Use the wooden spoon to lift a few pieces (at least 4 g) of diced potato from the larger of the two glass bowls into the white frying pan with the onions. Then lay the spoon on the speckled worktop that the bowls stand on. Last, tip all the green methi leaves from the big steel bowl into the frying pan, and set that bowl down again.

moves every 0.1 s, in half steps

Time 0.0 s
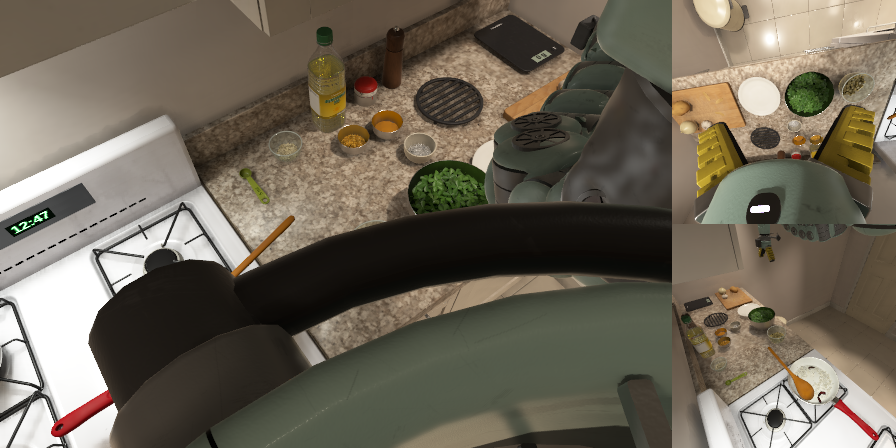C557 R592631393499600500418499442087e574585357

hold
R500504500
R500512500e500512500
R500526500e500526500
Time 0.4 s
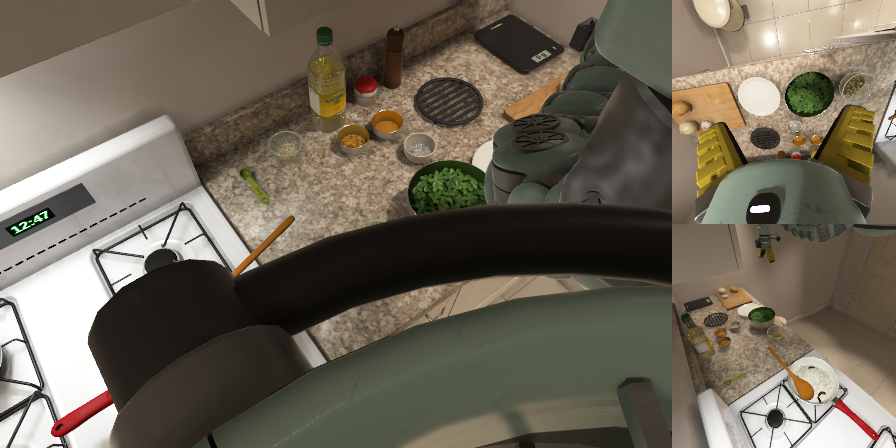C557 R592633393500600500418500442087e574586357

R500538498e500540500
R500548500e500548500
R500558500e500554500
R500558500e500552500
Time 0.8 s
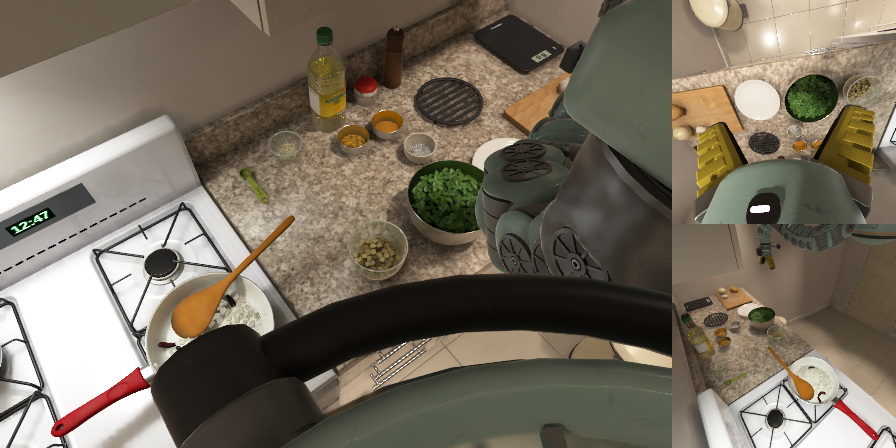C557 R592644393500600500418499442087e574595357

R500548498e500546498
R500540500e500542500
R500542500e500544500
R500548500e500546500
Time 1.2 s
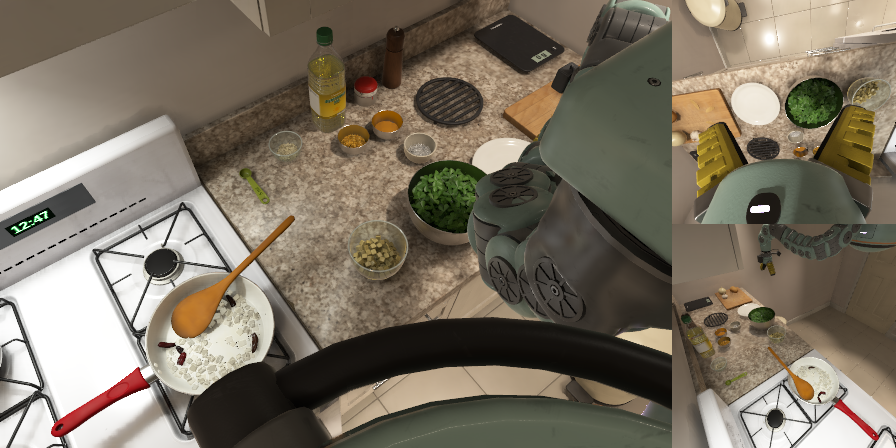C557 R592653393500600500418500442087e574604357

R500546500e500544500
R500540502e500540500
R500538502e500540500
R500542500e500542500
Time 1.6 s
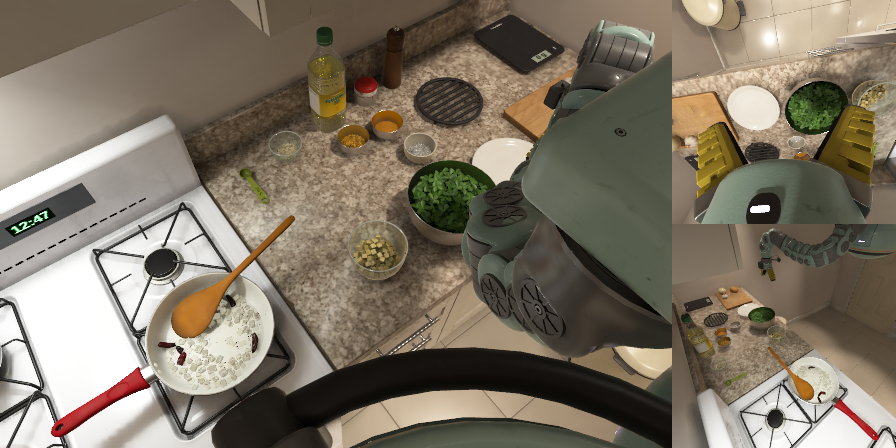C557 R592661393500600500418500442087e574613357

R500542498e500542500
R500540500e500542500
R500542500e500544500
R500540500e500542500
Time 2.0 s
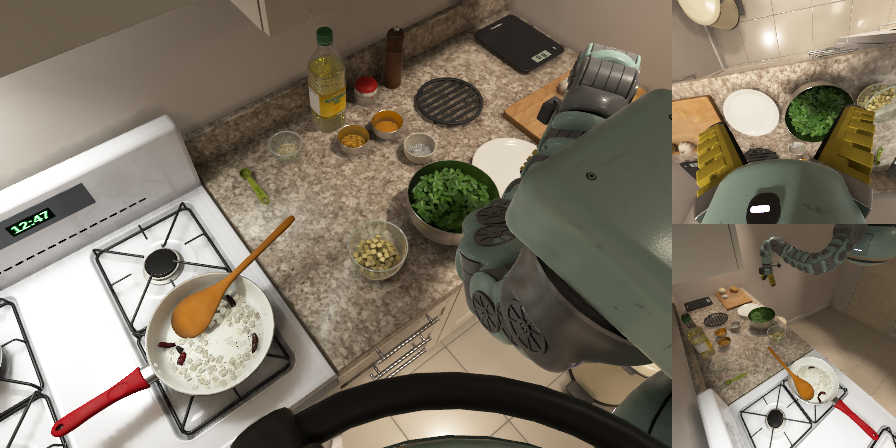C557 R592670393500600500418500442087e574622357

R500530500e500534500
R500514502e498518502
Re500508500
hold
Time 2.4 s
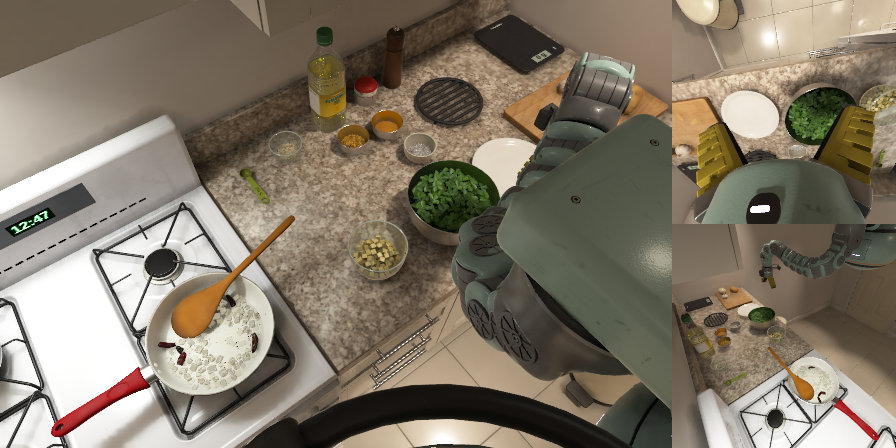C557 R592672393500600500418500442087e574626357

hold
hold
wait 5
R484508501501502504460
R467516504500504508460e493510495
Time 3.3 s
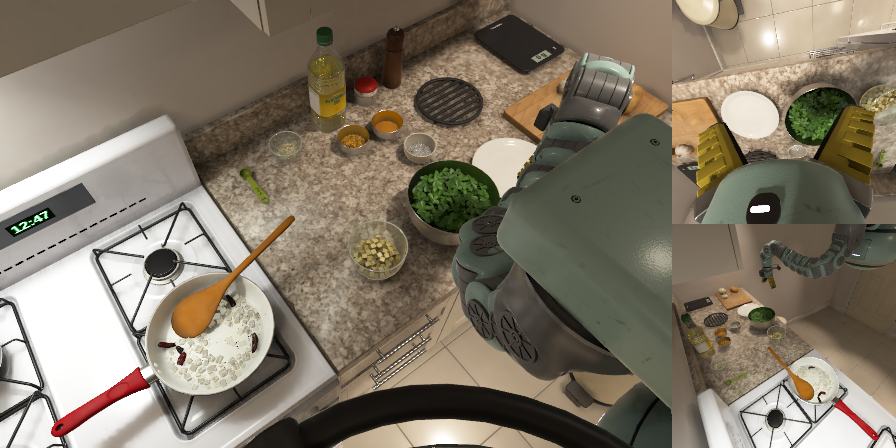C557 R591673393499600500418499443087e574626357

R448526506499506514460e497520495
R437530511501508516500e501528492
R422536512502510521460e505538493
R412542512502512523460e506548491
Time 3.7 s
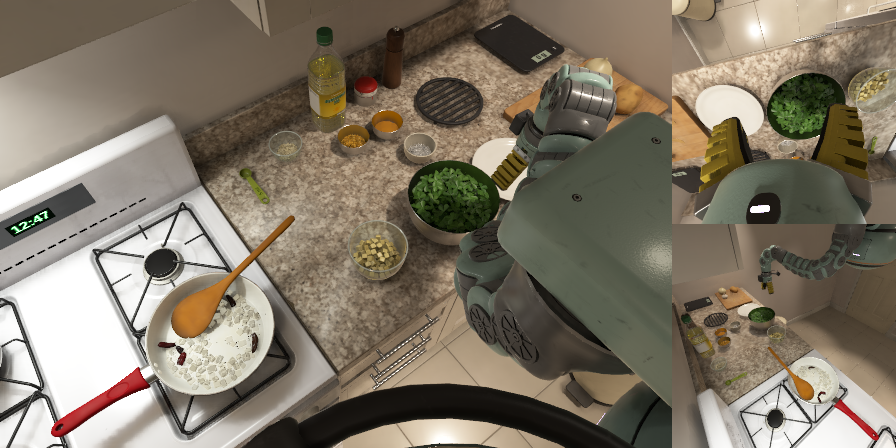C557 R578679395488599501416491447071e573632356

R404546512501514527464e497548495
R398546513503514529500
R398546513503514529500
R397546515503514527500
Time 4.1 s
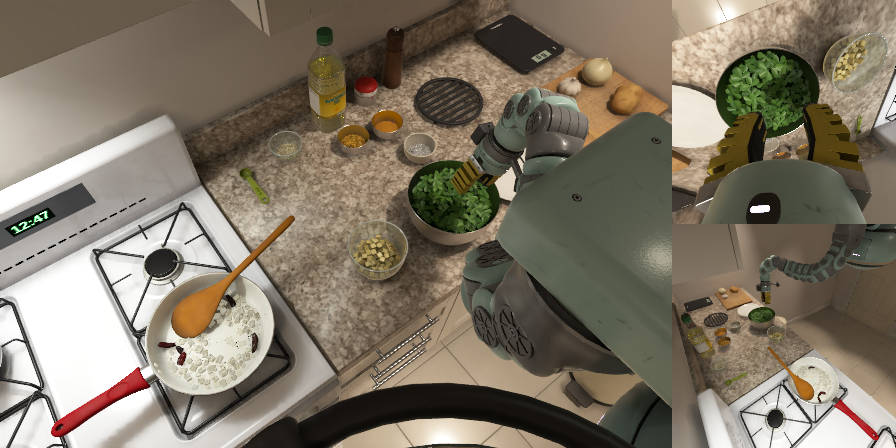C557 R559688397471595504414475455037e571641355

R398546513503516527500
R399546509503516527500
R400540504503516529500
R401536498504516531500
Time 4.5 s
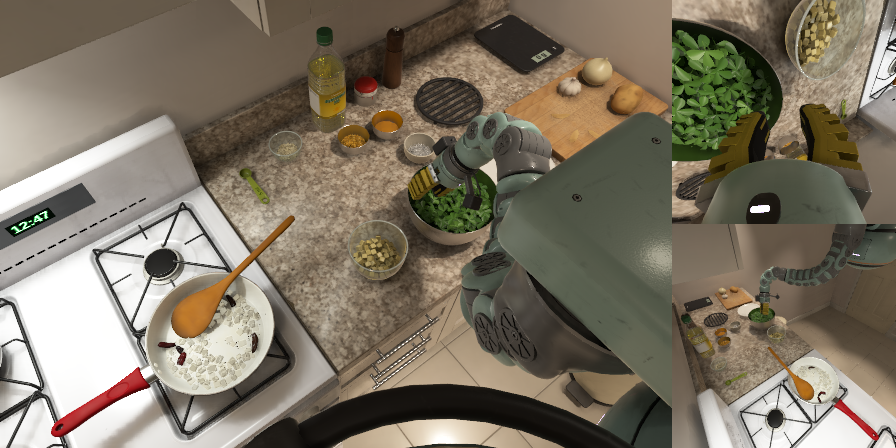C557 R538697399454588508416459463036e565650354

R407530489504516531500
R408524479504516531500
R410516471504518533500
R413516463504518535500
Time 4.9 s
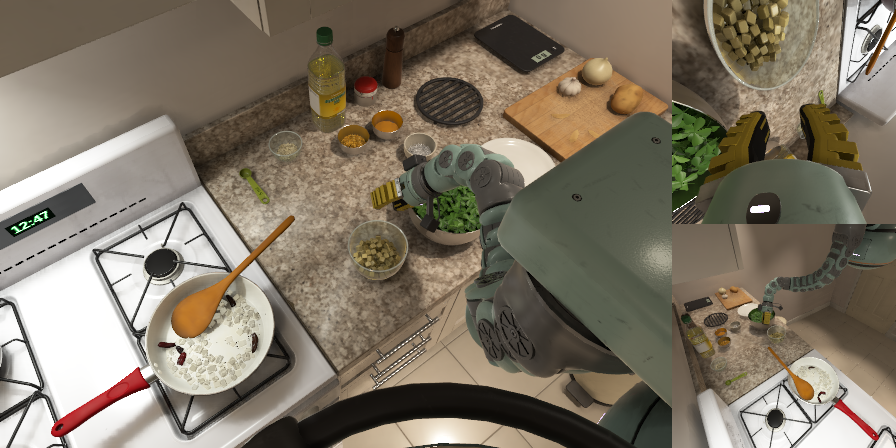C557 R519702395437576516423442472036e561661347

R414512459504518535500
R414510459506520536500
R412510457506520536500
R414512457504518535500
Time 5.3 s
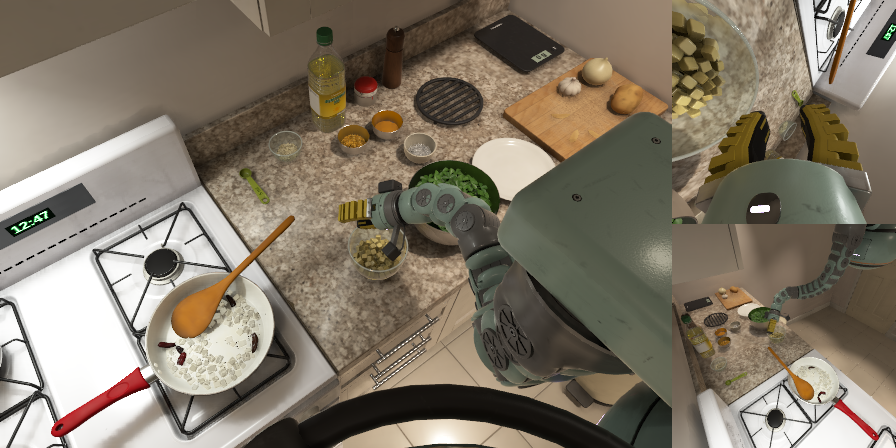C557 R502704387423559526436426480036e557671335

R414510457504518535500e462544440
R416508458504518535500
R419510456504518533500
R422508459504518531500
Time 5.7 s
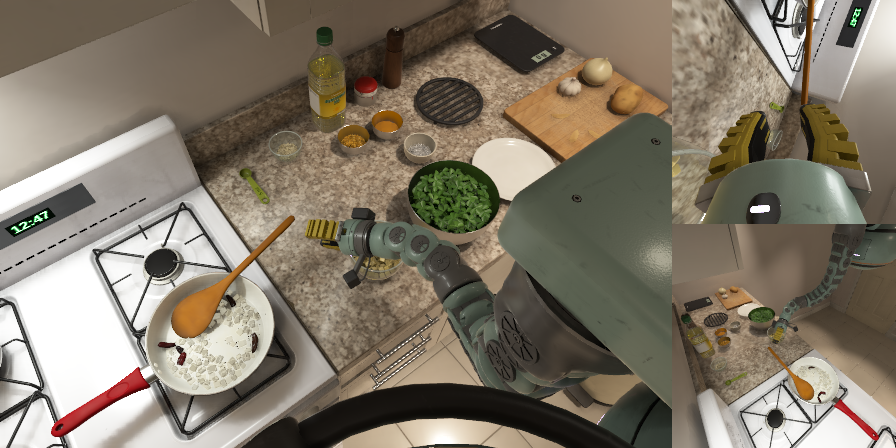C557 R485706378415538537454412486036e548680323

R430510462503516527500
R439508468504514523500
R450506476503510519500
R463504481503508515500
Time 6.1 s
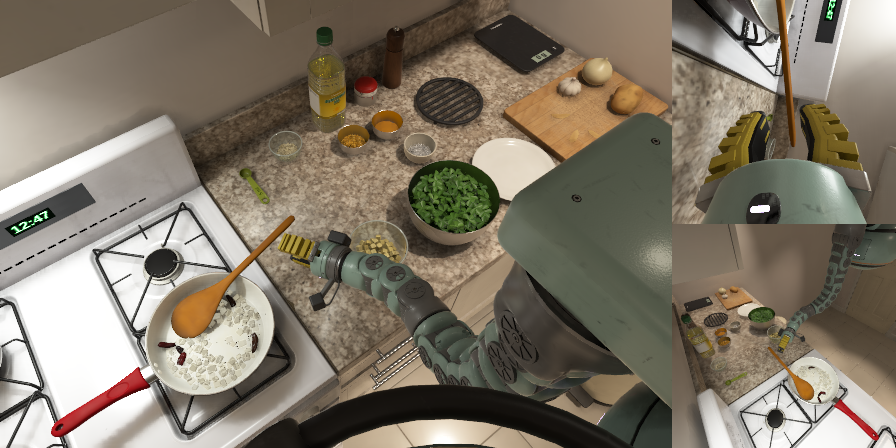C557 R472707372414523545469406488036e537684313

R479502490
hold
hold
R500500500500500500500
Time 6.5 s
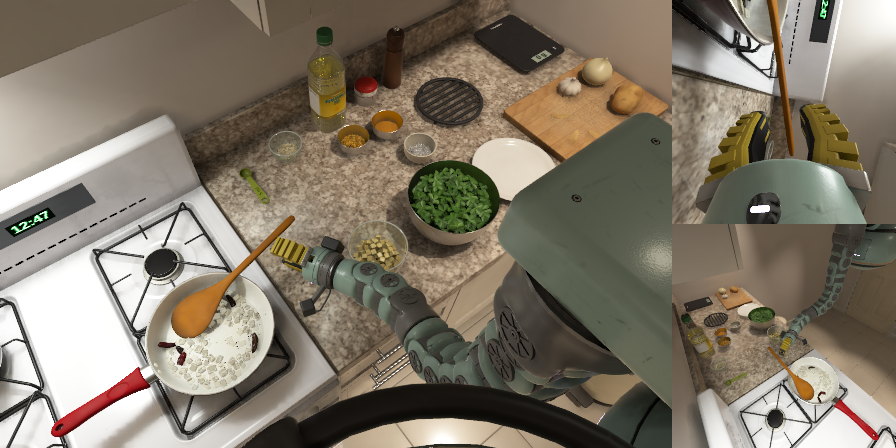C557 R469707370414519547472405488036e534684312

hold
hold
R493502507
R482504511
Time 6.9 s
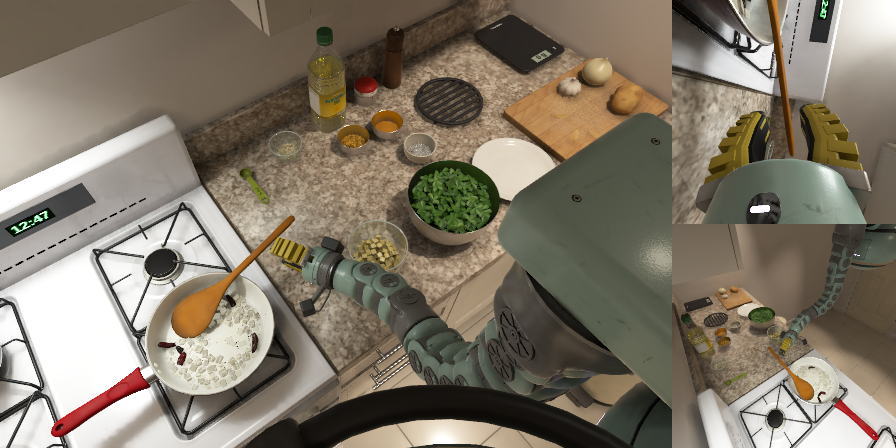C557 R469708371414519547472405488036e533684312

R473504515
R469508514500498502500
R471510515
R474506518
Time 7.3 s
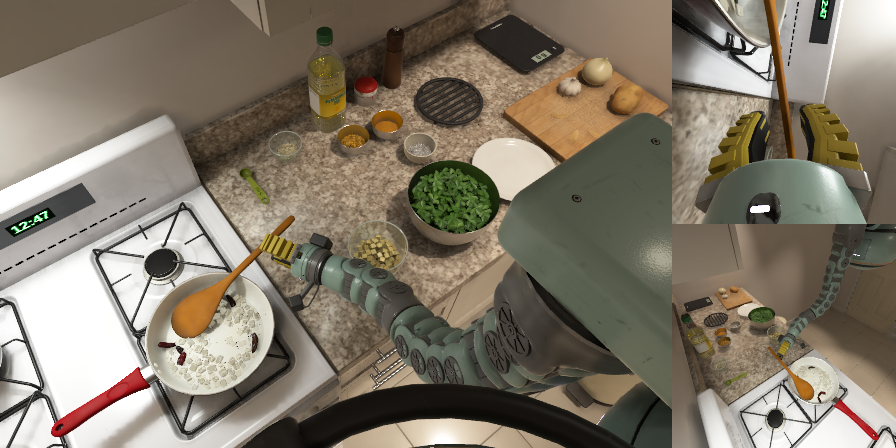C557 R463709374413518547474404487036e528683317

R480504510
R484504507498500498500
hold
hold
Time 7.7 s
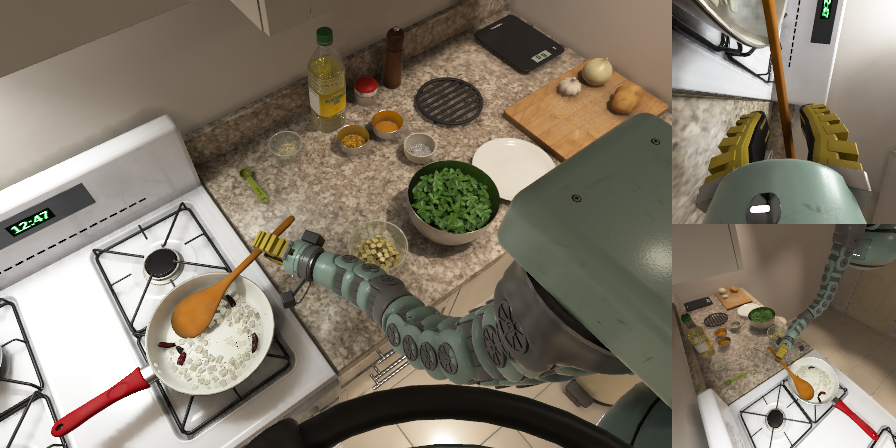C557 R460710375414518547473404488036e526682321

hold
R500500500500500500464
hold
R500500500
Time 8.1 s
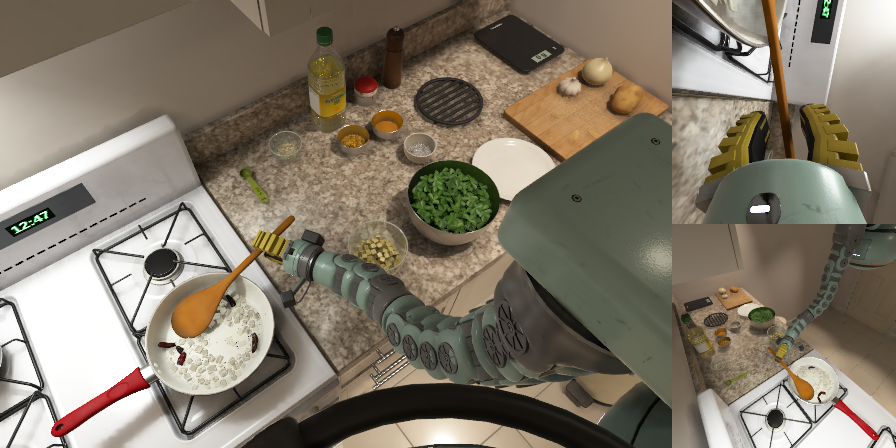C557 R460710376414519547473404488035e526682321

hold
hold
hold
hold
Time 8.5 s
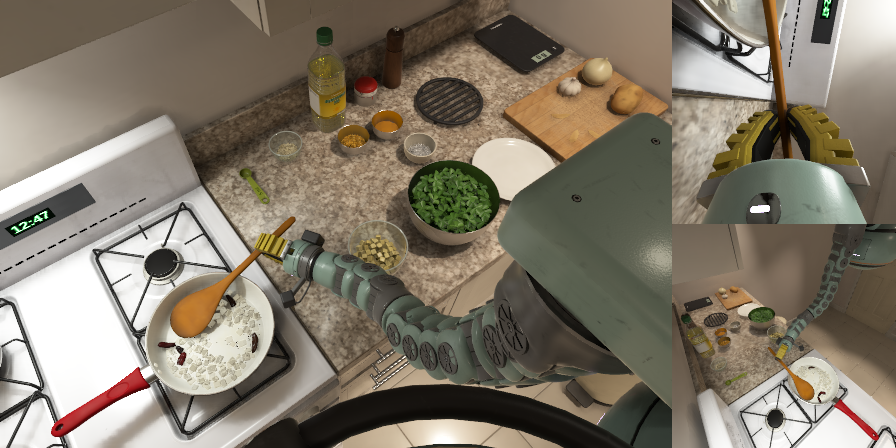C557 R460710376414519547473404488009e526682321

hold
hold
hold
hold
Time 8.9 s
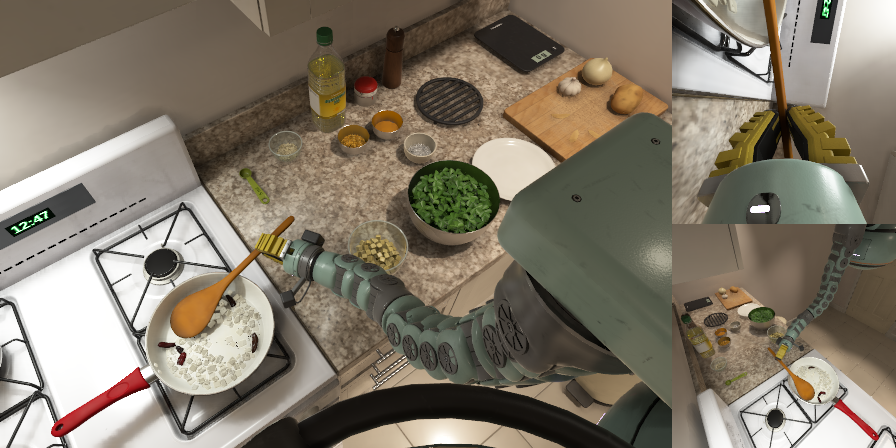C557 R460710376414519547473404488006e526682321

hold
hold
R500488500
R500474502
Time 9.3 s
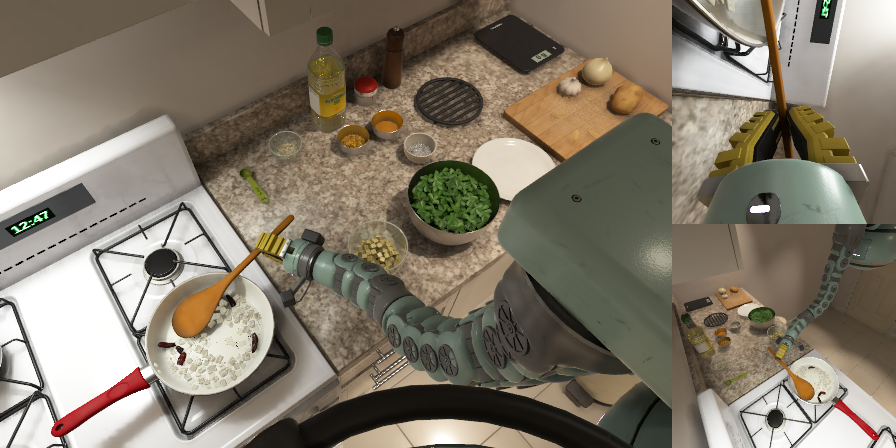C557 R460708376414519547473405488005e526682320

R500458502
R504446503
R508438500
R518434499502502500500
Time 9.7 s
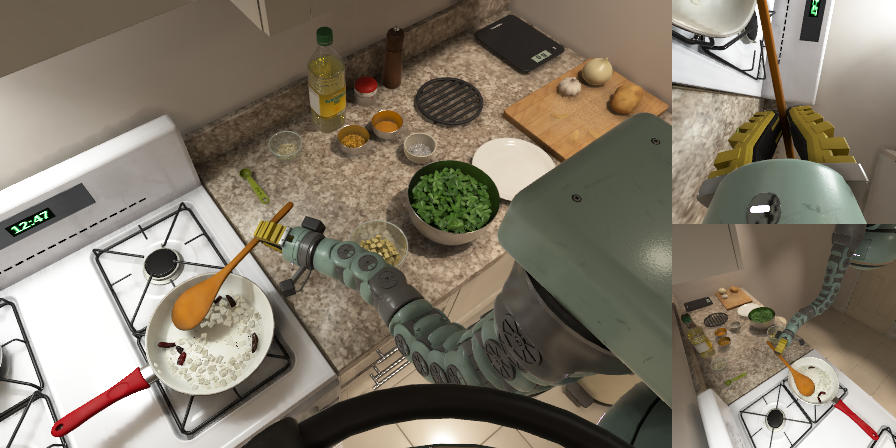C557 R461697376414520547472405488005e528681318

R535436500502504498500
R553440502505504497500e549492491
R575448504505506493500
R588452506506506491500
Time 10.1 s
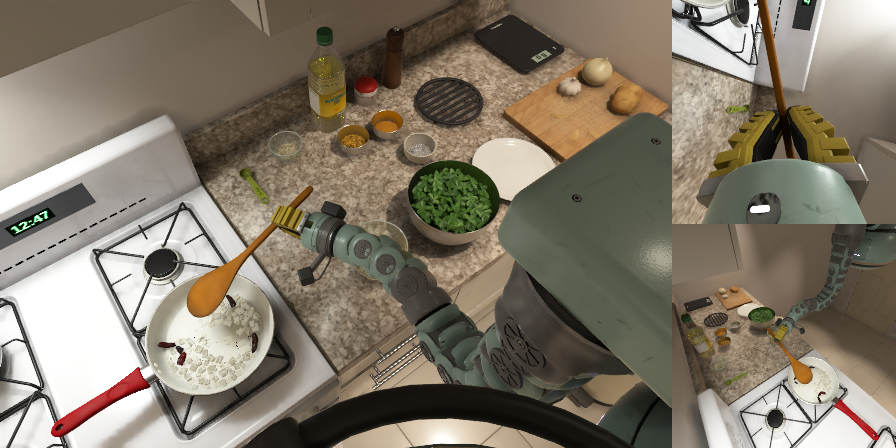C557 R473686376417522550467407486005e537679316

R600456507506506491500
R604458507508506491500
R606460508508508489500
R604462509506508489500
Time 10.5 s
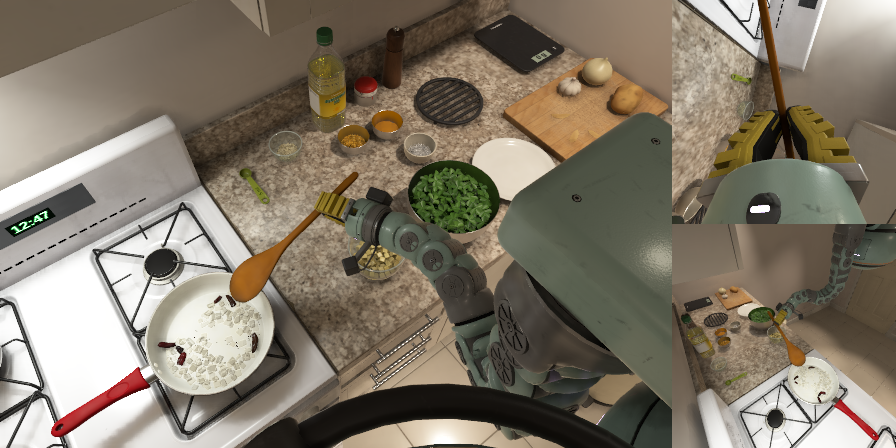C557 R494677377421526556459410483005e550676313

R606462512506508489500
R608464512507508487500
R609470516508508487500
R608472522509510485500
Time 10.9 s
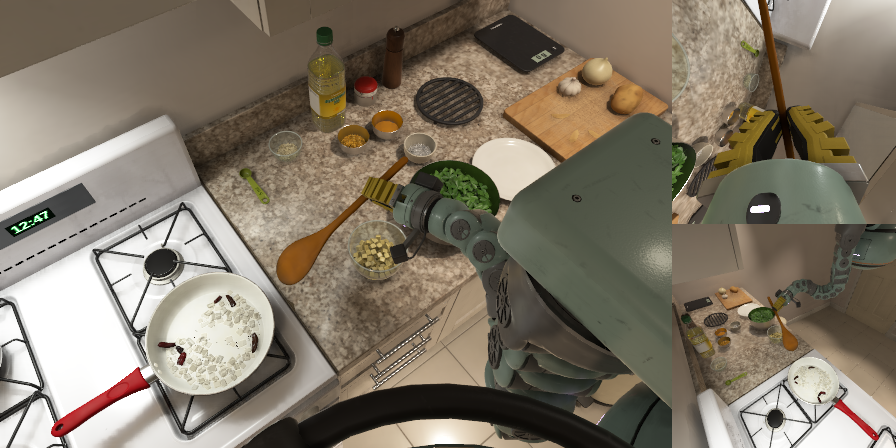C557 R515670380427530561450416481005e561672311

R611476529509510483500
R612478533509512483500
R612482533509512483500e557480513
R608482532512512482500
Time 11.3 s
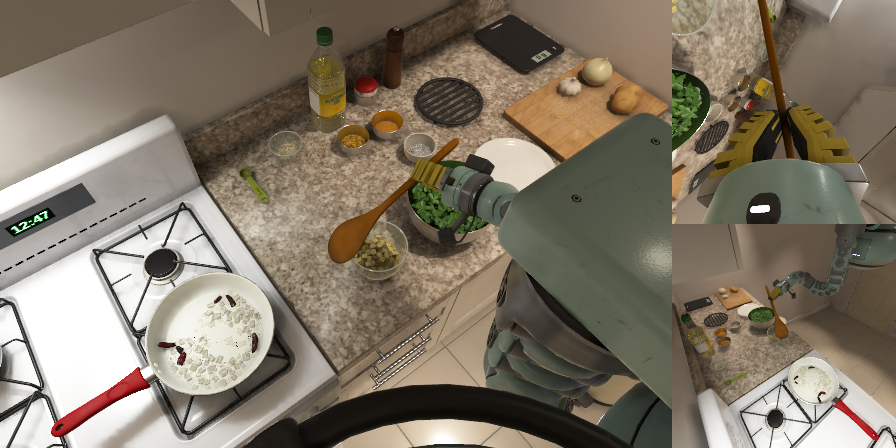C557 R537666386435534569439424480005e571668314

R600484529511510484500
R587486526509508485500
R571488522506508489500
R552490516504508491500
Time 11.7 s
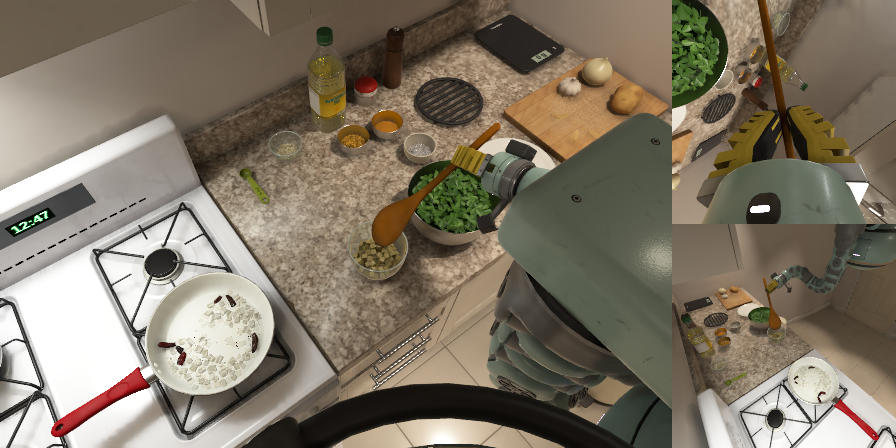C557 R552664391442535573431430479005e580665316

R529494508503504494500
hold
hold
hold
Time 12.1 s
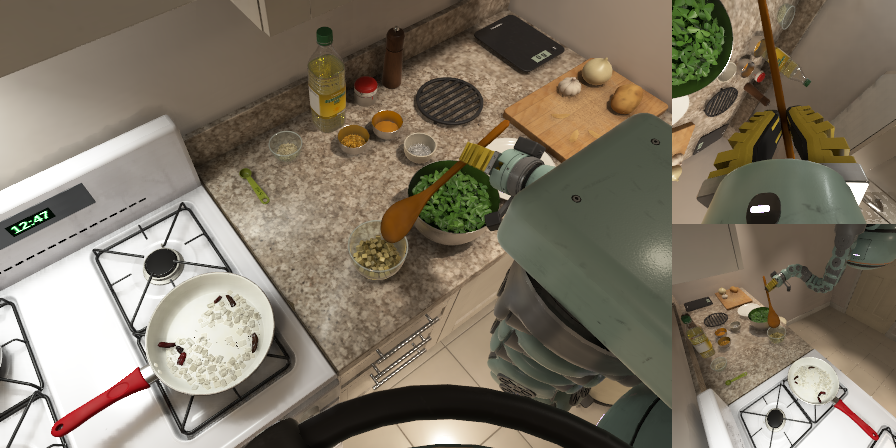C557 R555663392444536575429432479005e581664317

hold
hold
hold
hold
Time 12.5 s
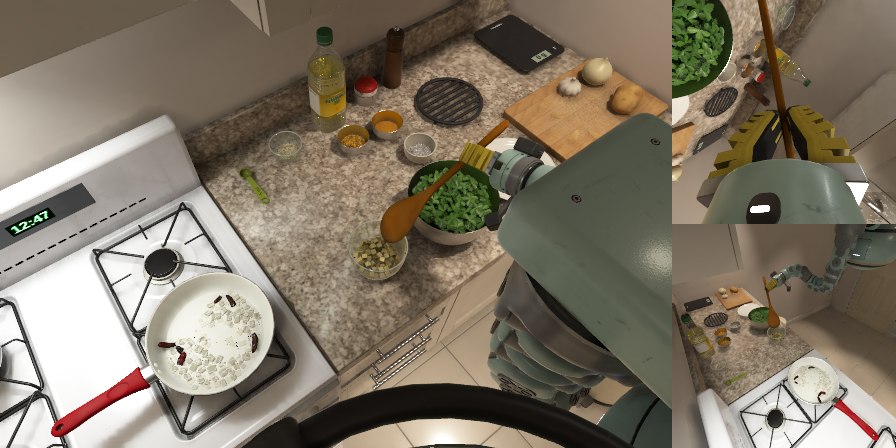C557 R555663392444536575429432479005e581664317

hold
hold
hold
R493504493503502496500
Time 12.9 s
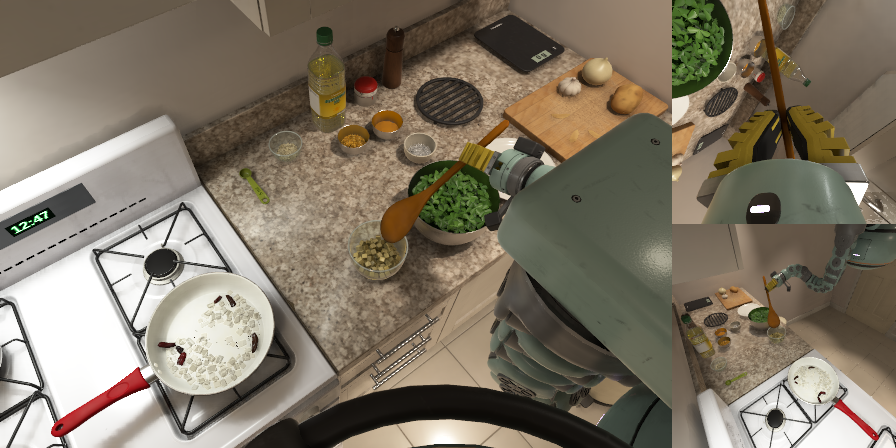C557 R555663392444536575429433479005e581664317

R485508485506502491500
R473510483507498483500
R463512491508492477500
R456514498509486471500
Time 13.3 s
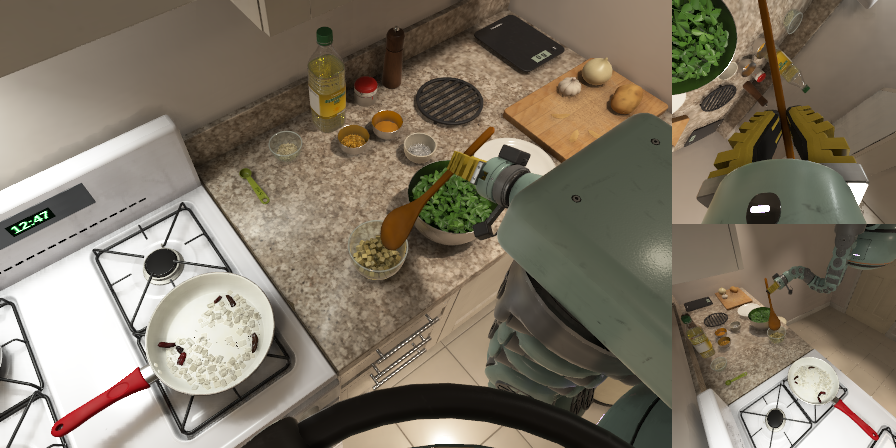C557 R550665389447539576421444474005e579665313

R451514501512484470500
R453514501511484472500
R460518499508488477500
R472520497507492485500
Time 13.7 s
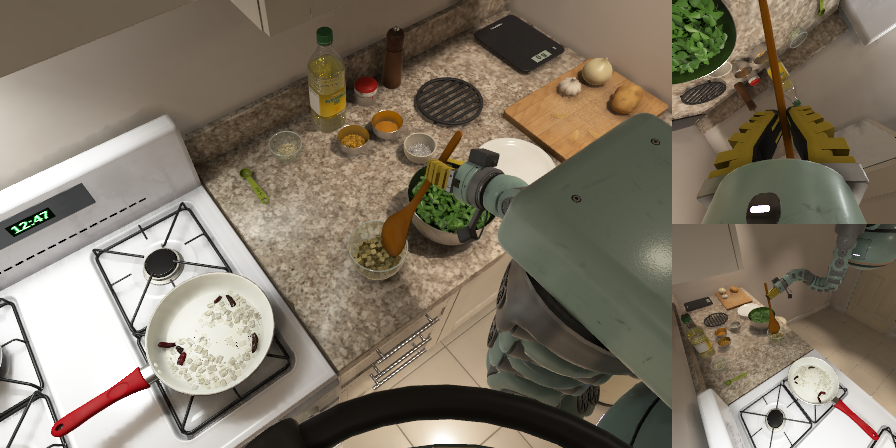C557 R541668389448543574416461463005e577664314

R483524495504496491500
R489528494501498494500e500502488
R493528495
R502526498498502502500
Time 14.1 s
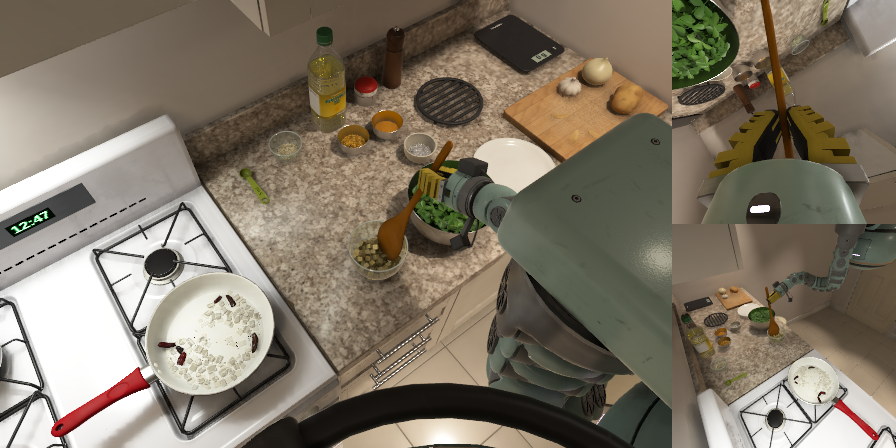C557 R539674388448544573415464461006e576664312

R510524500497506507500
R516522501496506511500
R518524501493506515500
R522524500493508517500
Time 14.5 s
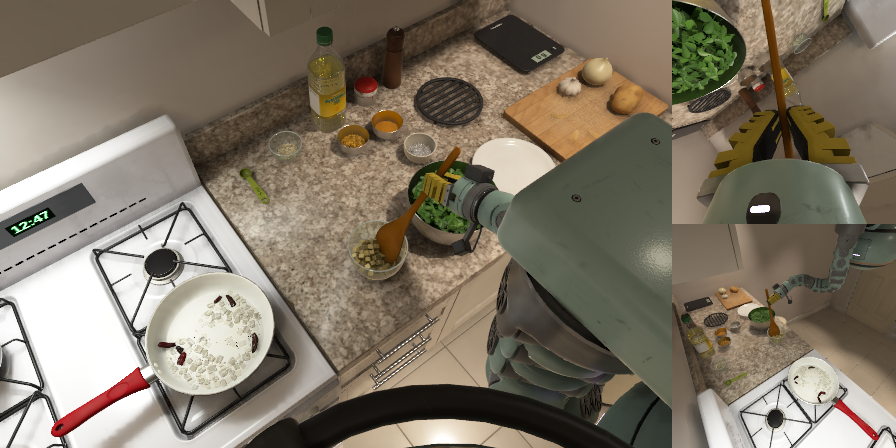C557 R542678389447542574417456466006e576667311

R521526496492510519500
R522528494492510521500
R522530492490512521500
R522530492490512521500
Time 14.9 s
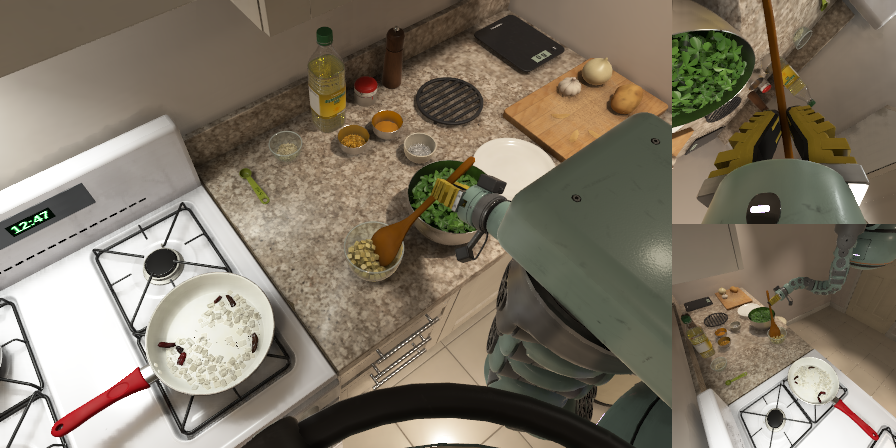C557 R547683388448538576422443475006e575671308

R522528490492512521500
R522526492494512521500
R522526490494512521500
R521526488494512521500
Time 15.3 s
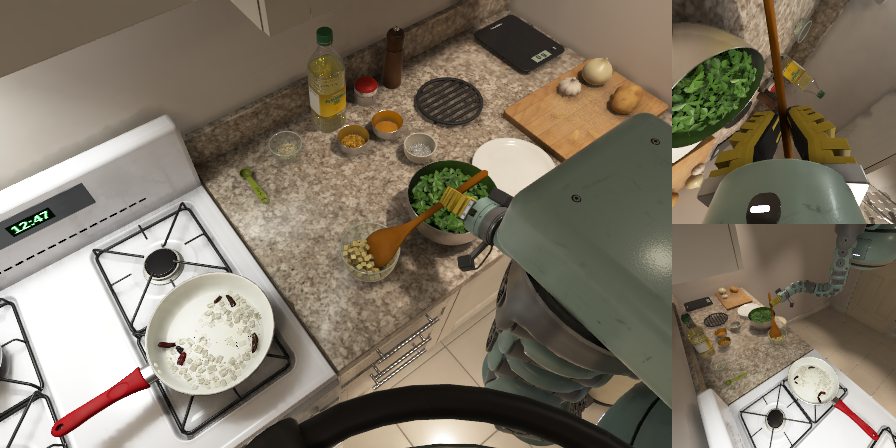C557 R551688386448533579430431483006e573674304

R519526487494512519500
R515526486494512519500
R515526486496510520500
R515524486496510520500
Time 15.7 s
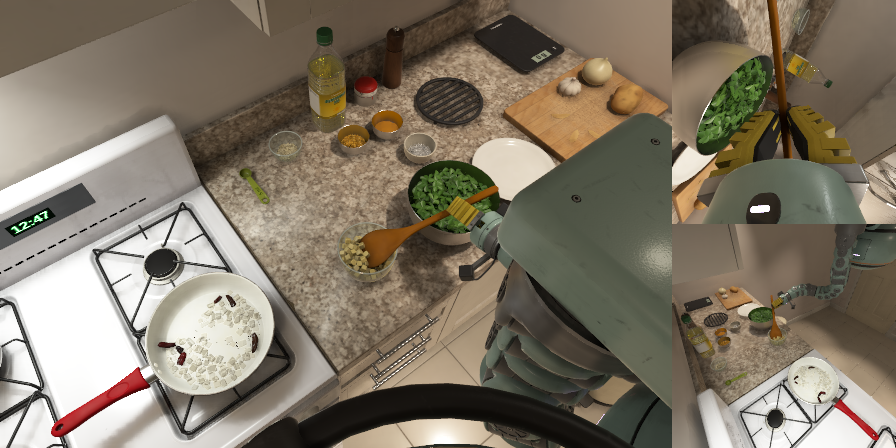C557 R554692384450529582438422490005e570678301

R514520488496510520500
R512514490497510516500
R510512492498508512500
hold
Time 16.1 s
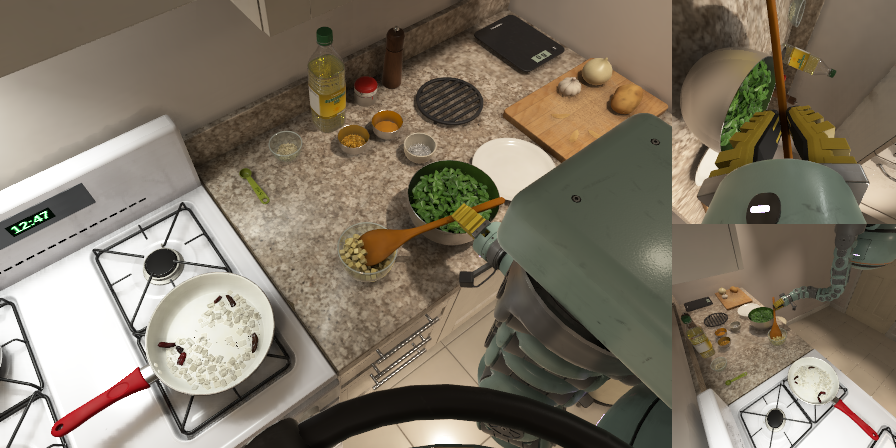C557 R557696382453525584448415496005e567680299

R502504498500502502500
hold
hold
hold
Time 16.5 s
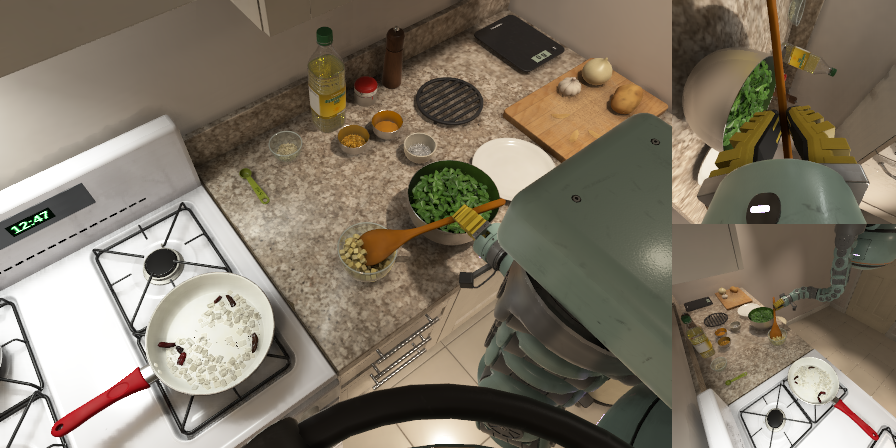C557 R557696381453525585448415496005e567680298

hold
hold
hold
hold
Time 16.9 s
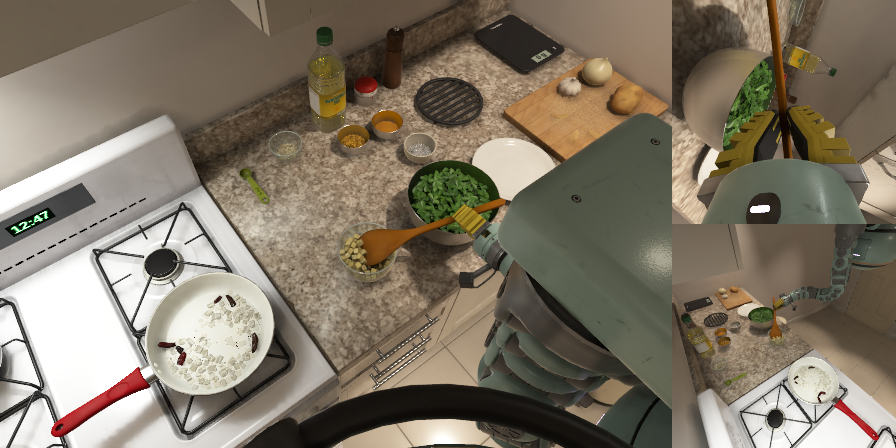C557 R557696381453525585448415496005e567680298

hold
hold
hold
hold
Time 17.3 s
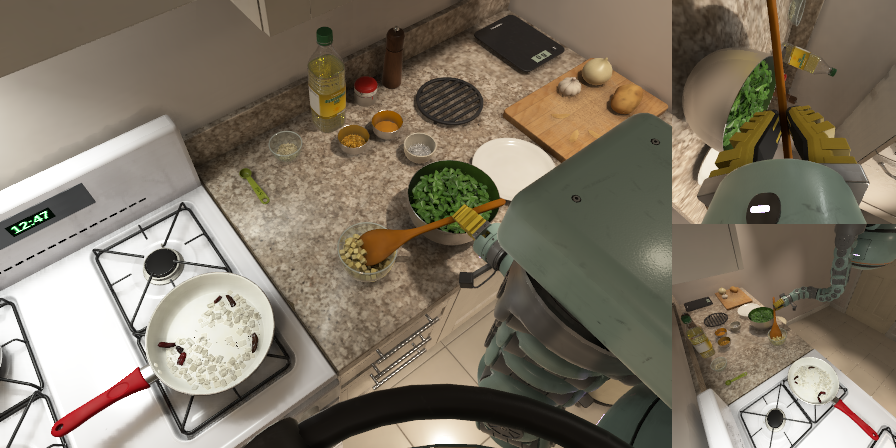C557 R557696381453525585448415496005e567680298

hold
hold
hold
hold
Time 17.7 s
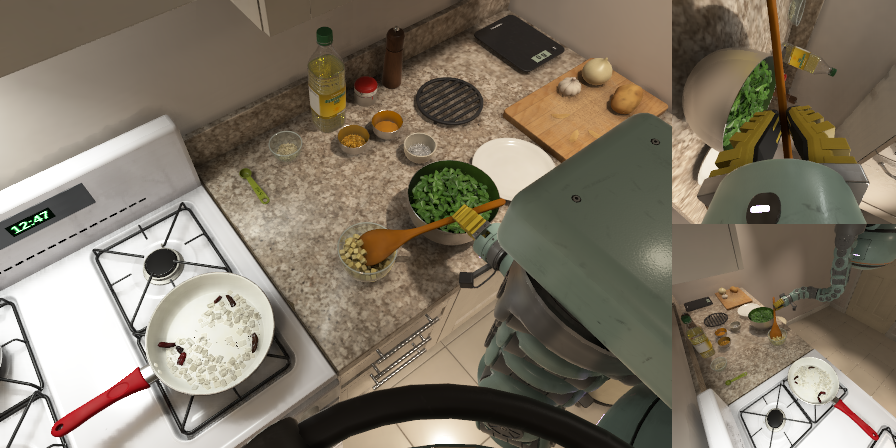C557 R557696381453525585448415496005e567680298

hold
hold
hold
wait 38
R496502497500500502500
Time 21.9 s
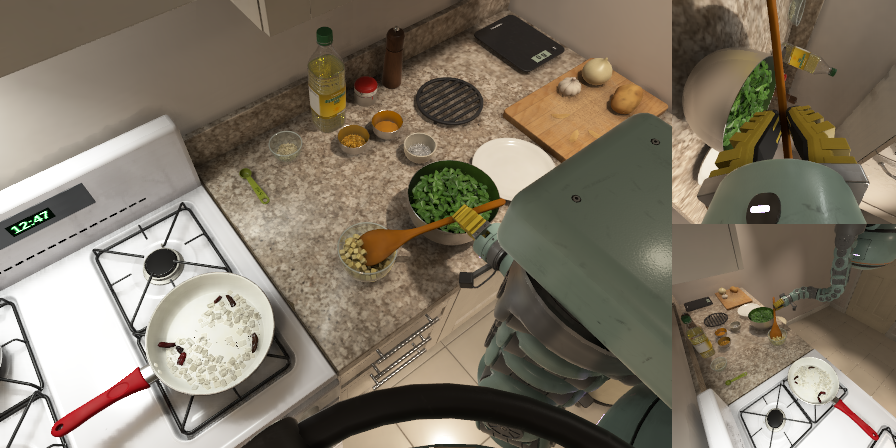C557 R557696381453525585448415496005e567680298

R493506495499500504500
R490510490497502507500
R488512488496502509500
R488512486497504514500
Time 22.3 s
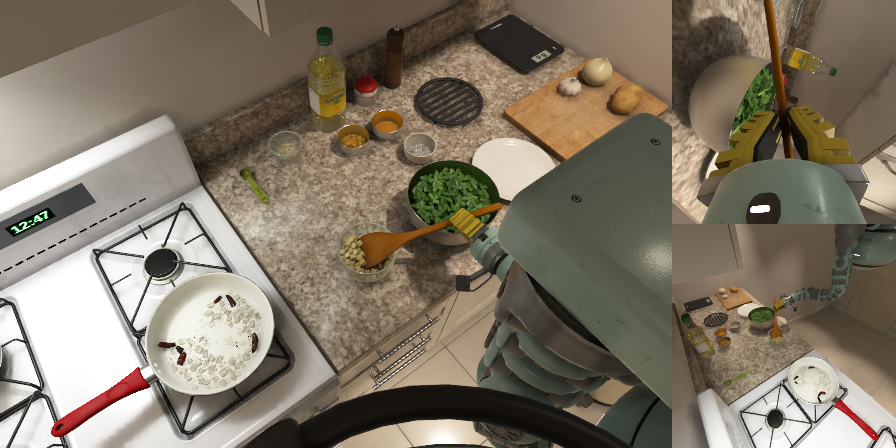C557 R555697380453524585452413498005e565681297

R490514486499504514500
R493516484499506516500
R497518485499508516500
R503516486499510518500
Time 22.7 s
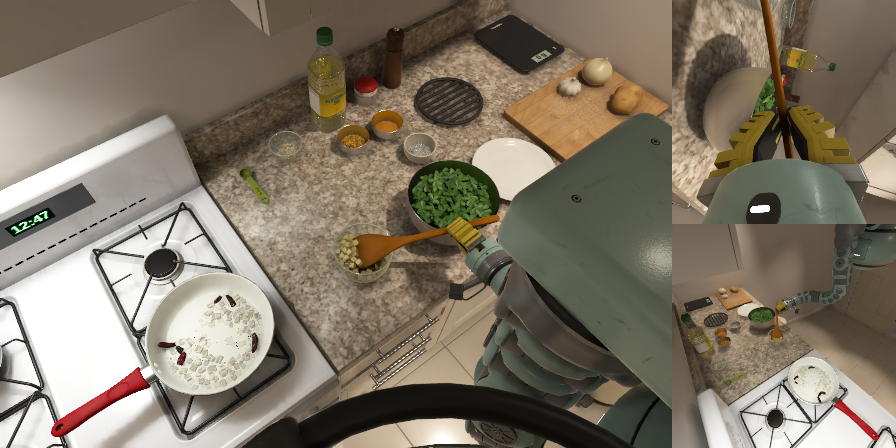C557 R554701377454519587462408500006e561683294

R507514487499508516500
R504514489499508514500
R504516489500508512500
R504514491500506512500
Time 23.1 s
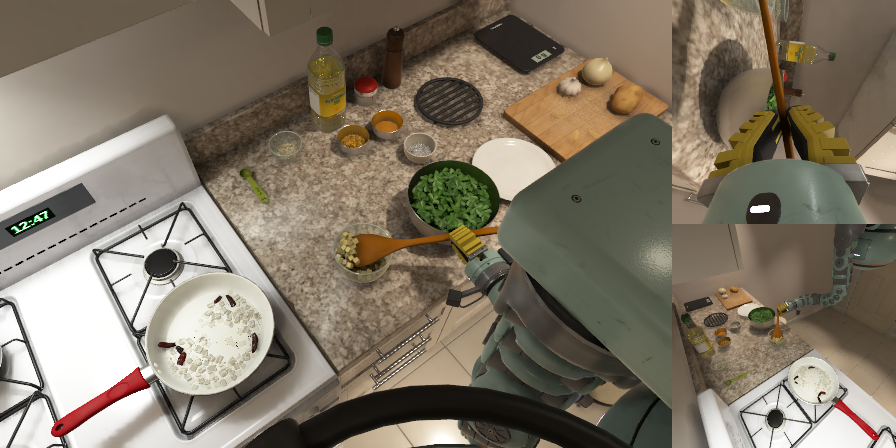C557 R555704374457515589471404502006e558684293

R505512493500504512500
R505512495502502513500
R505512495502502513500
R507510497500502510500
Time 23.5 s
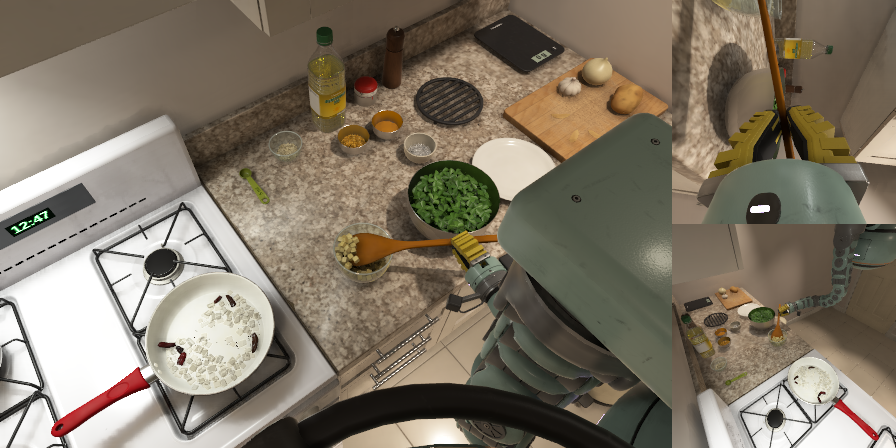C557 R555706373458511590479402502006e557686293

R508506500499500506500
R508506500501500506500
R509508498501500506500
R507508497499500506500
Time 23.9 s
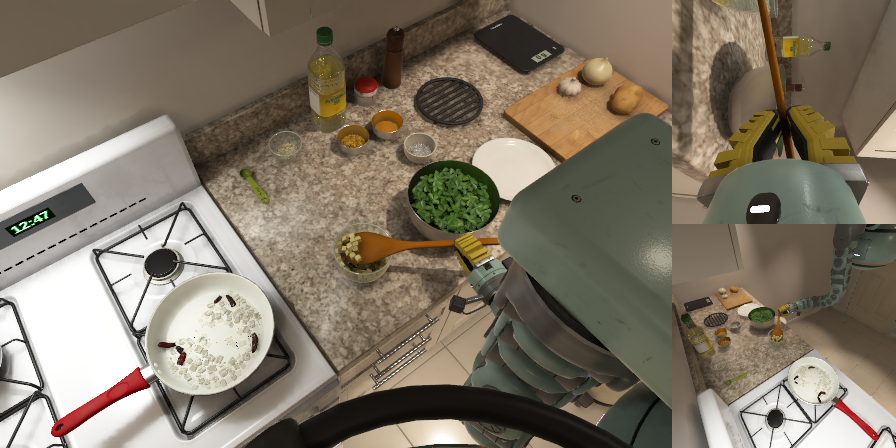C557 R557708373458508590485401501006e558686294

R508508500499500506500
R510506500501502506500
R512506500500502508500
R510508500500500508500
